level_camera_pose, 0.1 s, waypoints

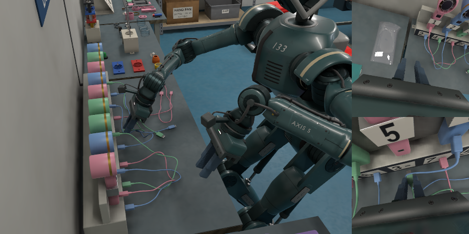R -183 746 999, -50 86 -11, -21 0 98, 16. L 62 571 603, -50 86 -11, -21 0 98, 23. Base. Camera 791, 0 57 82, 100 1 0
R454686500450586489479500598016 L516643401450586489479500598023 B500500500

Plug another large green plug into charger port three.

R450686499450586489479500598000 L516643401450586489478500598023
